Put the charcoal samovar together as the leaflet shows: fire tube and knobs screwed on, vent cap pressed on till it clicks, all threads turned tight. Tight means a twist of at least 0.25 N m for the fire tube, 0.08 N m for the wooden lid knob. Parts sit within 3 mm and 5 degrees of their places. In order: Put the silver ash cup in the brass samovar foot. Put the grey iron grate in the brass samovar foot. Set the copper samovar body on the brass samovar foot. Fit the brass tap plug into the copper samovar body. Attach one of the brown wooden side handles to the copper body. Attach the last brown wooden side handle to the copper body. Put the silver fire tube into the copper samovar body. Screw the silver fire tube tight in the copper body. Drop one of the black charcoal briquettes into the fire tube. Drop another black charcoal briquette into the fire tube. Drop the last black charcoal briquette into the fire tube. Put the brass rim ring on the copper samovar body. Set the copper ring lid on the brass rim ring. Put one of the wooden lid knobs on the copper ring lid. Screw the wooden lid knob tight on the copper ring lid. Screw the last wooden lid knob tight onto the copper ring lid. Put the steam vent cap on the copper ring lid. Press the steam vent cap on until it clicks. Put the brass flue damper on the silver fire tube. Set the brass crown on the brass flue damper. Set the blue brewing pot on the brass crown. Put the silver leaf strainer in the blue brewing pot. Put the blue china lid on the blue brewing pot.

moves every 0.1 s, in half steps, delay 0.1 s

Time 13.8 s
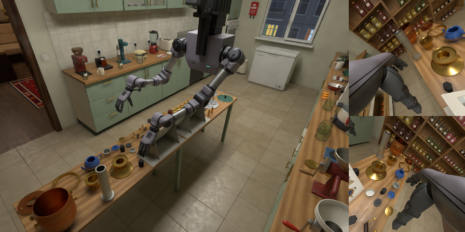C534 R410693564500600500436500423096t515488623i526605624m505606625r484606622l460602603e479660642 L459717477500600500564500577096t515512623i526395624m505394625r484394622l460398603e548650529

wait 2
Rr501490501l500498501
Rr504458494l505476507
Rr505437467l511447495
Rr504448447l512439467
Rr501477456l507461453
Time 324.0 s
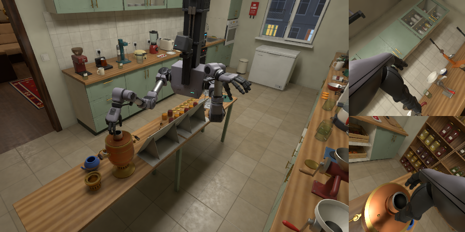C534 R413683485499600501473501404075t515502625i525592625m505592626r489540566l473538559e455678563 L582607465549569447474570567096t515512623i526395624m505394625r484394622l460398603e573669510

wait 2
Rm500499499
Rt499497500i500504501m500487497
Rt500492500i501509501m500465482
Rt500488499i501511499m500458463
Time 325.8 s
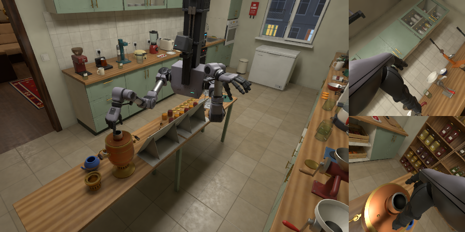C534 R413682485499600500474500404068t515489623i525600626m505544574r489540566l473538559e454679564 L582607465549569447474570567096t515512623i526395624m505394625r484394622l460398603e573669510

R463500538490492500500t500513501i499494499
R449500550484488499500t500512500i499491499
R434500564478486498500t500510500i499491500
R424498574476486498500t500510500i499490500
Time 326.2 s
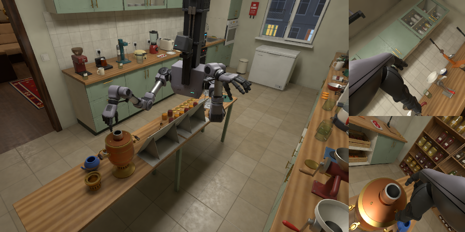C534 R402682495500599488481489402048t515505624i525591625m505544574r489540566l473538559e443688573 L582607465549569447474569567096t515512623i526395624m505394625r484394622l460398603e573669510

R422500578476484498500t500511500i499489500
R426502575476484500500t500511500i499489500
R437506572477484502500t500503500i500494500
R455514571479484503500t500501500i500495500
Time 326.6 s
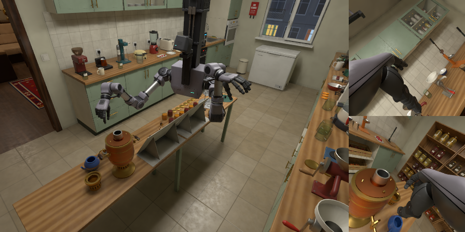C534 R386682511501596472493472404030t515516625i523578626m505544574r489540566l473538559e424696595 L582607465549569447474569567096t515512623i526395624m505394625r484394622l460398603e573669510

R484530566483484507500t500501500i500496500
R516546560487484514500
R543560554491482517500t500499500i500499500
R558568551495482519500t500507499i499492499m500500499r500500499l500500499
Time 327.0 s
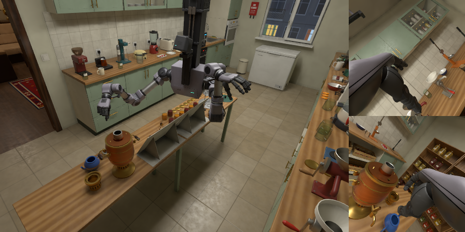C534 R388691524496592462508462408028t515516625i523575626m505544574r489540566l473538559e417705621 L582607465549569447474569567096t515512623i526395624m505394625r484394622l460398603e573669510

R562570549494484521500t500501500i500499500m500500499r500499500l500499500
R564572550494486523500t500505499i500496499r500500499
R564570550494484521500t500499500i500504500m500500501r500500501l500500501
R564570550494484521500m500500501
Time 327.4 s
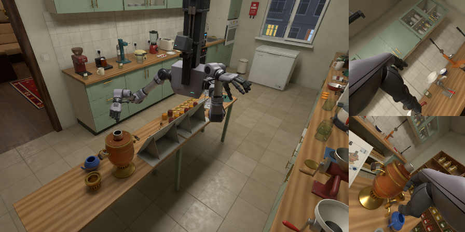C534 R402706534485589457526461411022t515520624i523571625m505544574r489540566l473537559e421712644 L582607465549569447474569567096t515512623i526395624m505394625r484394622l460398603e573669510

R564572552496484524500
R564570550496484522500
R564570550494484521500
R562570549494484521500
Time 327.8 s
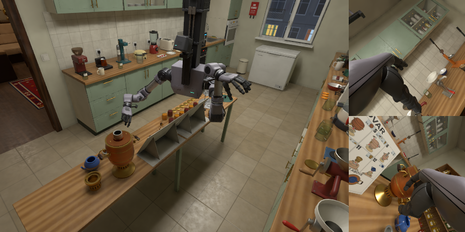C534 R416721545475583451542464417025t515519624i523574625m505544575r489540567l473538560e430715664 L582607465549569447474569567096t515512623i526395624m505394625r484394622l460398603e573669510

R564572552496484524500
R562570549496484524500
R564570550494484521500
R562570549494484521500
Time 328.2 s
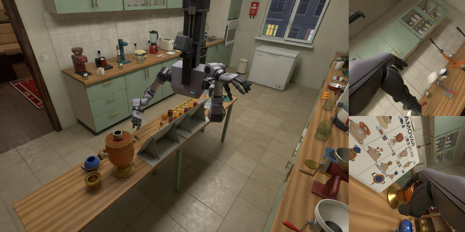C534 R430737556467576444558470424025t515519624i523574625m505544575r489540567l473538560e448721678 L582607465549569447474569567096t515512623i526395624m505394625r484394622l460398603e573669510

R562572549496484522500
R562570549496484524500
R562568549496484524500
R562570549496484522500
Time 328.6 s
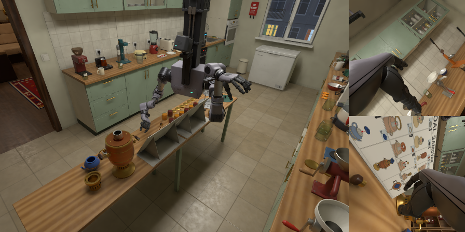C534 R443752567461567437571479433025t515519624i523574625m505544575r489540567l473538560e471722689 L582607465549569447474570567096t515512623i526395624m505394625r484394622l460398603e573669510

R555564544495486519500
R546554538495488517500
R534538528498490514500
R520524516499494508500
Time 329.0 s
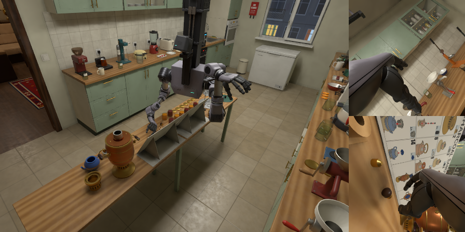C534 R453763576458560432579486440025t515519624i523574625m505544575r489540567l473538560e484718694 L582607465549569447474569567096t515512623i526395624m505394625r484394622l460398603e573669510

R509512506
hold
hold
hold
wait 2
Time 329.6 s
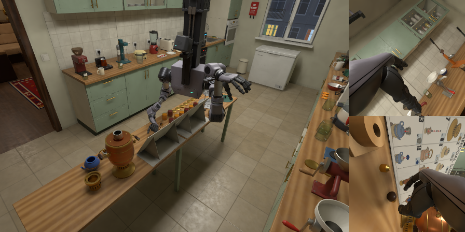C534 R455765576458559431579487441025t515519624i523574625m505544575r489540567l473538560e485718695 L582607465549569447474570567096t515512623i526395624m505394625r484394622l460398603e573669510

R500504500
R500510502
R498520502
R498526500502498500500
R498528500
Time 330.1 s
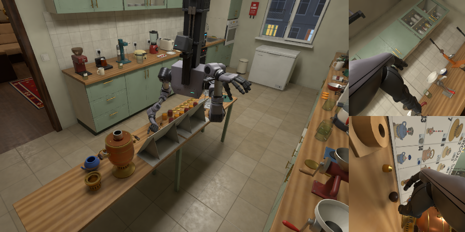C534 R454768577458559431580487441025t515519624i523574625m505544575r489540567l473538560e485719694 L582607465549569447474569567096t515512623i526395624m505394625r484394622l460398603e573669510

R498528500
R498522502
R500514500t500502500i500499500
R500506500t500505500i500496500
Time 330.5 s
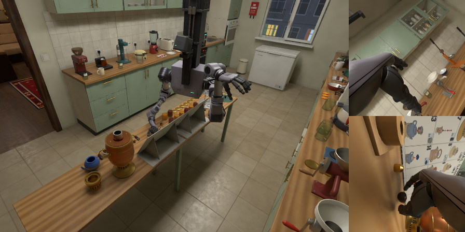C534 R454773576459559431580488441025t515519624i523574625m505544575r489540567l473538560e484720693 L582607465549569447474570567096t515512623i526395624m505394625r484394622l460398603e573669510

hold
Rt500504500i500496500
Rt500503500i500496500
Rt500503500i500496500
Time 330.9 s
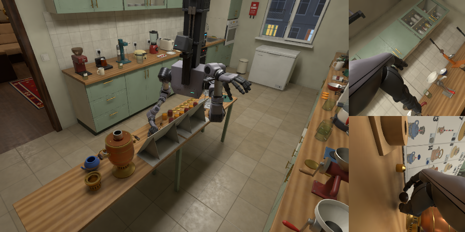C534 R454773576459559431580488441018t515524624i523570625m505544575r489540567l473538560e484720693 L582607465549569447474570567096t515512623i526395624m505394625r484394622l460398603e573669510

Rt500503500i500496500
Rt500503500i500496500
Rt500503500i500496500
Rt500504500i500496500
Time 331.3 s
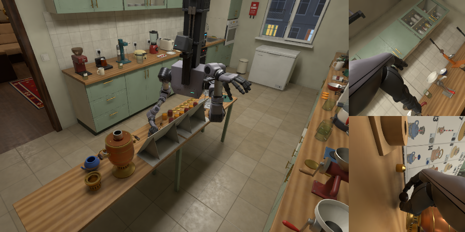C534 R454773576459559431580488441013t515527624i522566625m505544575r489540567l473538560e484720693 L582607465549569447474570567096t515512623i526395624m505394625r484394622l460398603e573669510

Rt500501500i500499500
Rt501505499i500495499m500500498r500500498l500500499
Rt501509498i499491497m500500497r500500497l500500497
Rt501511497i499490496m500500497
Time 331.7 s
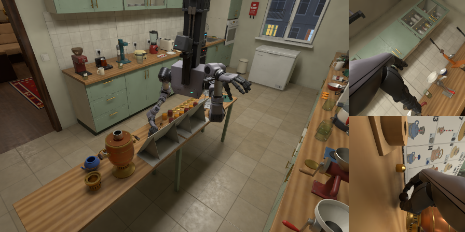C534 R454773576459559431580488441011t515528624i522564626m505544574r489540566l473538559e484720693 L582607465549569447474570567096t515512623i526395624m505394625r484394622l460398603e573669510

R500496500t501512497i499488496m500500497r500500497
R500490500i499489497m500500497r500500497l500500498
R500482500m500500497l500500498
R500474500m500500497r500500497l500500498
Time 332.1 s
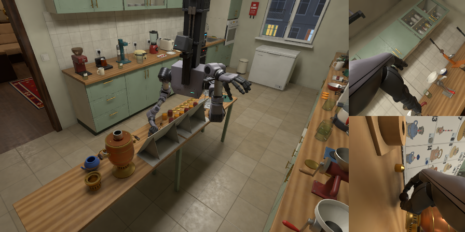C534 R454772576459559431580488441010t514529624i522563625m505544570r489540562l473538556e484719693 L582607465549569447474570567096t515512623i526395624m505394625r484394622l460398603e573669510

R500470500m500500497l500500498
R500472500t503512497m500500497r500501497l500501498
R500480500
R500486500m500500497r500501498l500501498
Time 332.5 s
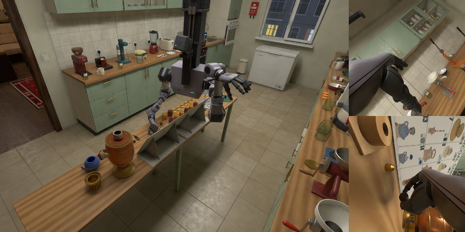C534 R454766577459559431580488441010t514529624i522563625m505544566r488541559l473538554e484718695 L582607465549569447474570567096t515512623i526395624m505394625r484394622l460398603e573669510

R500494500500500502500
Rm500501498r500501498l500501498
hold
hold
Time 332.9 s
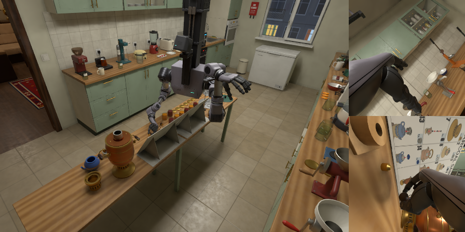C534 R454765577458559431580488441010t515529624i522563625m505544563r488541557l473539552e484718695 L582607465549569447474570567096t515512623i526395624m505394625r484394622l460398603e573669510

R500498500
R500492500e500494500 L500494500e500494500
R500484500e500484500 L500484500e500484500
R500472500e500472500 L500472500e500472500
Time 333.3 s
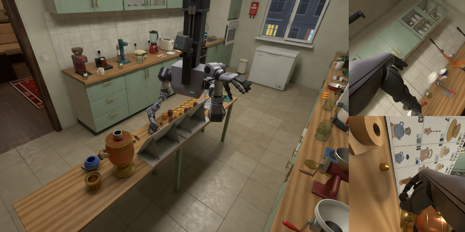C534 R454763577458559431580488441010t515529624i522563625m505545563r488542556l472540551e484716695 L582605465549569447474570567096t515512623i526395624m505394625r484394622l460398603e573667510

R500462500e500464500 L500462500e500462500
R500452500e500458502 L500452500e496452499
R500452500e500458502 L500452500e496452499
R500456500e500460500 L500456500e498456500
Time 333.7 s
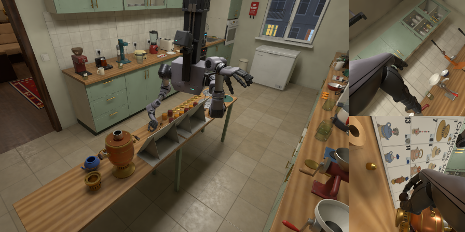C534 R454753577458559431580488441010t515529624i522563625m505545563r488542556l472540551e484708695 L582596465549569447474569567096t515512623i526395624m505394625r484394622l460398603e572657510

R500460500e500460500 L500460500e500460500
R500460500e500458500 L500458500e500458500
R500460500e500458500 L500458500e500458500
R500458500e500458500 L500458500e500458500
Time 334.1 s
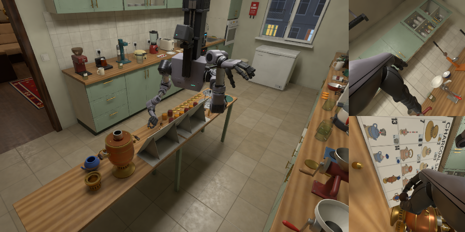C534 R454745577458559431580488441010t515529624i522563625m505545563r488542556l472540551e484701695 L582588465549569447474569567096t515512623i526395624m505394625r484394622l460398603e572651510

R500460500e500458500 L500460500e500460500
R500462500e500460500 L500462500e500462500
R500460500e500460500 L500460500e500460500
R500458500e500460500 L500458500e500460500
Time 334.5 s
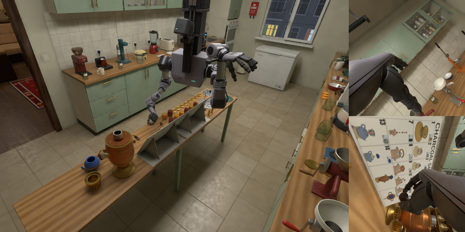C534 R454735577458559431580488441010t515529624i522563625m505545563r488542556l472540551e484690695 L582578465549569447474569567096t515512623i526395624m505394625r484394622l460398603e572639510

R500460500e500460500 L500460500e500460500
R500462500e500460500 L500462500e500462500
R500462500e500460500 L500462500e502460500
R500460500e500460500 L500460500e500460500
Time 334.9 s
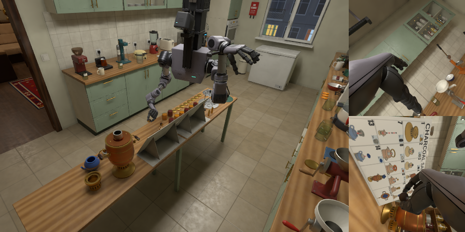C534 R454727577458559431580488441010t515529624i522563625m505545563r488542556l472540551e484683695 L582570465549569447474569567096t515512623i526395624m505394625r484394622l460398603e572633510

R500458500e500460500 L500460500e500460500
R500466500e500460498 L500466500e502464500
R500478500e501466496 L500476500e506476501
R500488500e500482498 L500488500
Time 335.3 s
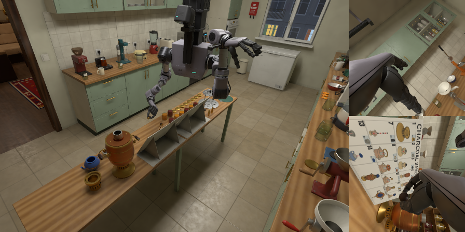C534 R454719577458559431580488441010t515529624i522563625m505545563r488542556l472540551e484673695 L582562465549569447474570567096t515512623i526395624m505394625r484394622l460398603e573623510

hold
hold
hold
hold
R500502500503502496500
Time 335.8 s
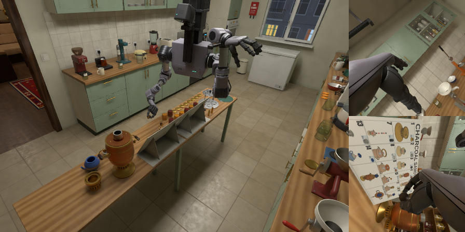C534 R454719577458559431580488441010t515529624i522563625m505545563r488542556l472540551e484672695 L582561465549569447474570567096t515512623i526395624m505394625r484394622l460398603e573623510

R498508498505502493500
R499514496512502490500
R496518497517504485500
R498524498522506479500
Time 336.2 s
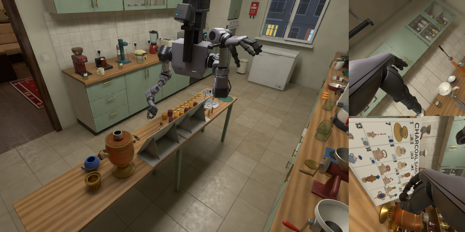C534 R454721576461566436578487439010t515529624i522563625m505545563r488542556l472540551e484674692 L582561465549569447474570567096t515512623i526395624m505394625r484394622l460398603e573623510

R497528495524508478500
R497530493524508478500
R497532493526506476500
R495530495526506476500
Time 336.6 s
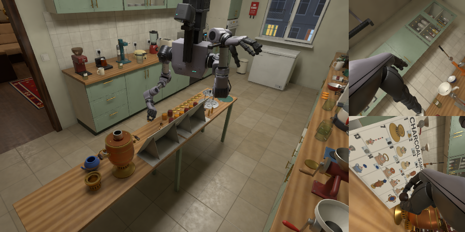C534 R454729576471582451573486433010t515529624i522563625m505545563r488542556l472540551e483680684 L582561465549569447474570567096t515512623i526395624m505394625r484394622l460398603e573623510

R495530495524508476500
R497532495524508476500
R495532493526506476500
R495530493526506476500
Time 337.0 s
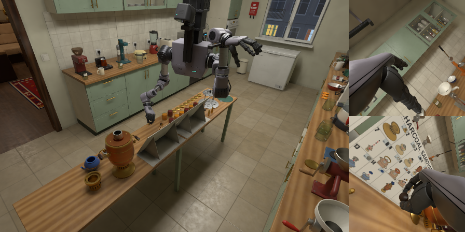C534 R453735576483593467567486427010t515529624i522563625m505545563r488542556l472540551e479683679 L582561465549569447474570567096t515512623i526395624m505394625r484394622l460398603e573623510

R495532493524506476500
R495534495524506476500
R495532495526506476500
R495532495526506476500
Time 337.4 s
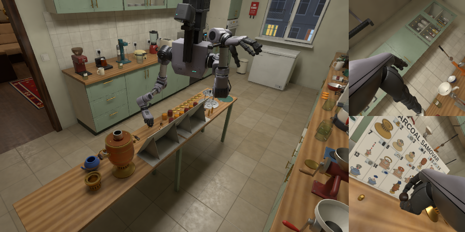C534 R453744575502599489561490421010t515529624i522563625m505545563r488542556l472540551e472687666 L582561465549569447474570567096t515512623i526395624m505394625r484394622l460398603e573623510

R495534493524508476500
R495536493524508476500
R495534493524506478500
R495534495526506478500
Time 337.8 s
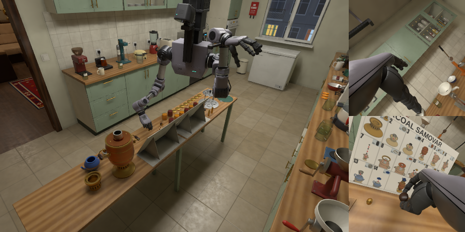C534 R453751574520598507555495416010t515529624i522563625m505545563r488542556l472540551e467689655 L582561465549569447474570567096t515512623i526395624m505394625r484394622l460398603e573623510

R495534495526506476500
R495536495524506476500
R493536493524508478500
R495536495524508478500
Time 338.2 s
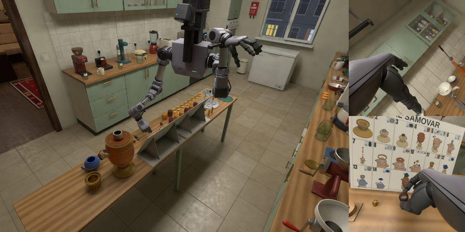C534 R452759574538589524550502414010t515529624i522563625m505545563r488542556l472540551e461689642 L582561465549569447474570567096t515512623i526395624m505394625r484394622l460398603e573623510

R497536495522506479500
R497534495519504485500
R498532498514502488500
R498524500507502493500
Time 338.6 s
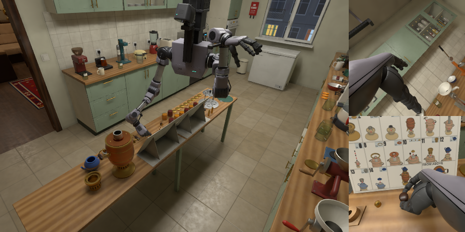C534 R452766573551578536547509412010t515529624i522563625m505545563r488542556l472540551e457687629 L582561465549569447474570567096t515512623i526395624m505394625r484394622l460398603e573623510

R498514500
R500506500502500500500
hold
hold
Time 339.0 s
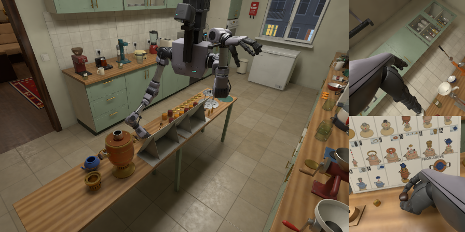C534 R452769573553576537547510412010t515529624i522563625m505545563r488542556l472540551e456686626 L582561465549569447474570567096t515512623i526395624m505394625r484394622l460398603e573623510

hold
Rt504512497r500501500l500501500
hold
hold
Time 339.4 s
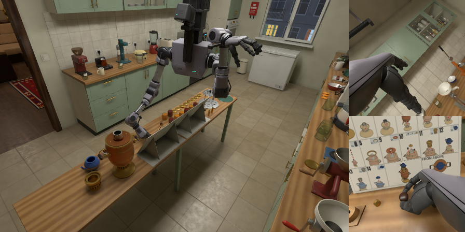C534 R452769573553576537547510412010t516528624i522563625m505545563r488543556l472540551e456686626 L582561465549569447474570567096t515512623i526395624m505394625r484394622l460398603e573623510

R500502500500500502500
R500504502501500504500
R500506502501500506500
R502508500503500509500t501512497
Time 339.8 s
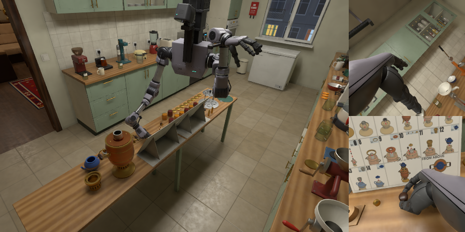C534 R452770574551577538547512413011t516528624i522563625m505545563r488543556l472540551e457687626 L582561465549569447474570567096t515512623i526395624m505394625r484394622l460398603e573623510

R502506500503500509500
R500506500
R500506500
R500506498
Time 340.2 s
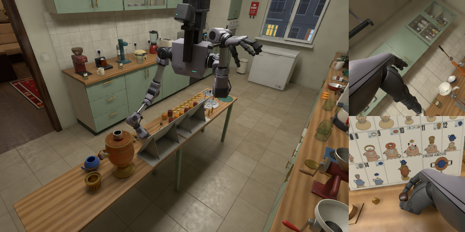C534 R452771574548579539546515413010t515528624i522563625m505545563r488543556l472540551e458687627 L582561465549569447474570567096t515512623i526395624m505394625r484394622l460398603e573623510

R500506500
R500506500
R500500500
hold
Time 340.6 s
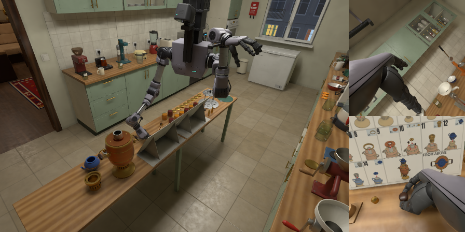C534 R452772574548579539546515413011t516528624i522563625m505545563r488543556l472540551e458687626 L582561465549569447474570567096t515512623i526395624m505394625r484394622l460398603e573623510

hold
hold
hold
hold
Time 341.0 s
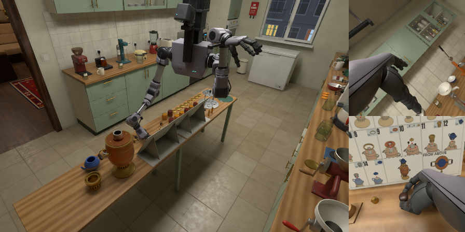C534 R452772574548579539546515413010t515528624i522563625m505545563r488543556l472540551e458687626 L582561465549569447474570567096t515512623i526395624m505394625r484394622l460398603e573623510

Rt501510498i499491498
Rt501504499i500497499
Rt500499500i500500499
Ri500501500
Rt500499500
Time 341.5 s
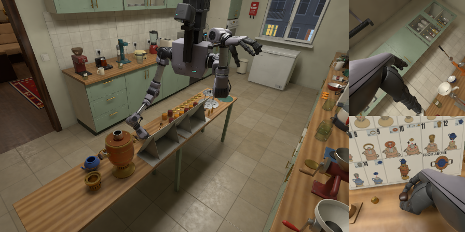C534 R452772574548579539546515413012t515527624i522564625m505545563r488543556l472540551e458687626 L582561465549569447474570567096t515512623i526395624m505394625r484394622l460398603e573623510

Rt500499500i500501500
Rt500497500i500502500
Rt500494500i500507500m500499503r500499502l500499502
Rt500494500i501507500m500500506r500498506l501498505
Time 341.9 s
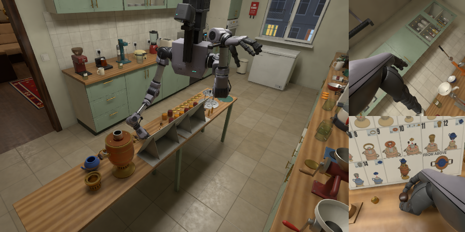C534 R452772574548579539546515413015t515525624i522566626m505545563r488543556l472540551e458687626 L582561465549569447474570567096t515512623i526395624m505394625r484394622l460398603e573623510

Rt500496500m500500506r500497507l501498506
R500494500m500500506r500498506l500498505
R500488500m500499505r500499504l500499503
R500480500m500499504r500500503l500500502
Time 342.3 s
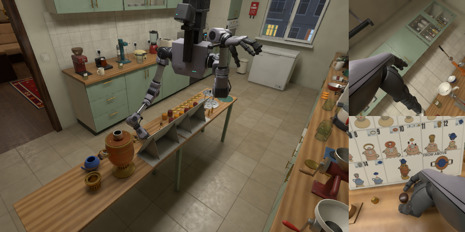C534 R452771574548579539546515413023t515520624i523572625m505544571r489540563l473538558e459687627 L582561465549569447474570567096t515512623i526395624m505394625r484394622l460398603e573623510

R500474500
R500470500l500500501
R500470500m500500501
R500476500
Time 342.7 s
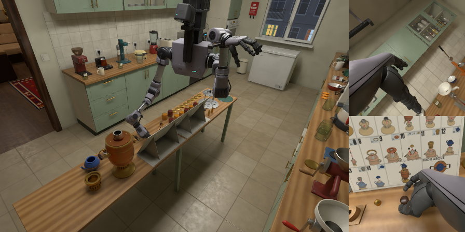C534 R452765574548579539546515413023t515520624i523572625m505543573r489540566l473538559e459688632 L582561465549569447474569567096t515512623i526395624m505394625r484394622l460398603e573623510

R500484500
hold
hold
hold
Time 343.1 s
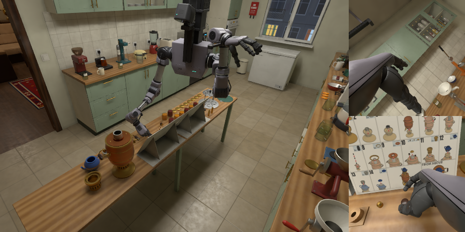C534 R452763574548579539546515413023t515520624i523572625m505543574r489540566l473538559e459688633 L582561465549569447474570567096t515512623i526395624m505394625r484394622l460398603e573623510

Rt500499500i500502501m500500501
Rt500493501i501510502m500501511
Rt500481502i502520502m500515535
Rt500473500i503528499m500537547
Rt500476497m500558537
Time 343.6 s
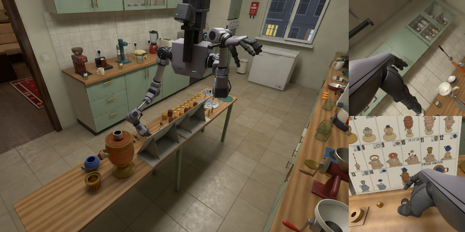C534 R452763574548579539546515413046t515507627i524588628m505548598r489540566l473538559e459688633 L582561465549569447474570567096t515512623i526395624m505394625r484394622l460398603e573623510

Ri501513497m500543518
Rm500528502
Rt500497499m500512499
hold
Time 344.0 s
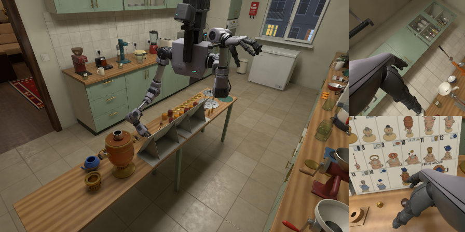C534 R452763574548579539546515413096t515489623i526605624m505601626r489540566l473538559e459688633 L582561465549569447474570567096t515512623i526395624m505394625r484394622l460398603e573623510

hold
hold
R502492511498502502500t500509502i500497501m500496500
R506484525497502506500t500512502i499493501m500492500
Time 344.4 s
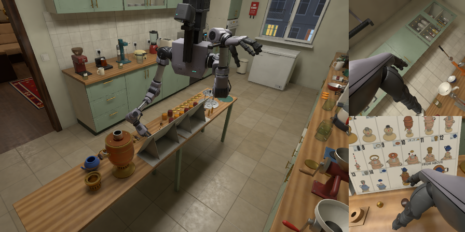C534 R452763574548579539546515413096t515488623i526605624m505606625r489540566l473538559e459688633 L582561465549569447474570567096t515512623i526395624m505394625r484394622l460398603e573623510

R514476547494504513500t500514501i499490501m500489500
R522468563491506519500t500512500i499490500m500489500
R522468583488506522500t500510499i499491499m500489500
R518476596483506526500t500510500i499490500m500489500
